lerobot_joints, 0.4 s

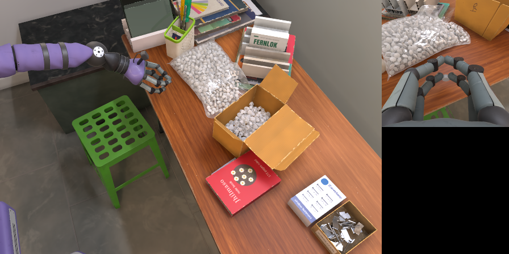R joints 23 74 -62 72 16 26 150, 365 -673 86, -28 -76 -59, -94 35 0, 0, tips 18 -8 146, 18 5 147, -18 12 146, -18 -12 147. Torso joints 448. Camera -349 -472 917, 51 -21 -83, -40 -92 -1
{"j1.pos": 22.9, "j2.pos": 73.7, "j3.pos": -61.6, "j4.pos": 72.0, "j5.pos": 16.0, "j6.pos": 26.3, "j7.pos": 150.1, "grip.pos": 0, "thumb_x.pos": 18.4, "thumb_y.pos": -7.6, "thumb_z.pos": 146.3, "index_x.pos": 18.4, "index_y.pos": 5.2, "index_z.pos": 146.6, "middle_x.pos": -18.4, "middle_y.pos": 12.4, "middle_z.pos": 146.5, "ring_x.pos": -18.4, "ring_y.pos": -11.7, "ring_z.pos": 146.9, "t1.pos": 447.5}

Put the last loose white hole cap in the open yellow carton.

{"j1.pos": 22.9, "j2.pos": 73.6, "j3.pos": -61.6, "j4.pos": 71.9, "j5.pos": 16.0, "j6.pos": 26.4, "j7.pos": 149.9, "grip.pos": 0, "thumb_x.pos": 18.4, "thumb_y.pos": -5.1, "thumb_z.pos": 145.4, "index_x.pos": 18.4, "index_y.pos": 0.4, "index_z.pos": 144.5, "middle_x.pos": -18.4, "middle_y.pos": 6.6, "middle_z.pos": 144.6, "ring_x.pos": -18.4, "ring_y.pos": -5.5, "ring_z.pos": 144.9, "t1.pos": 447.5}
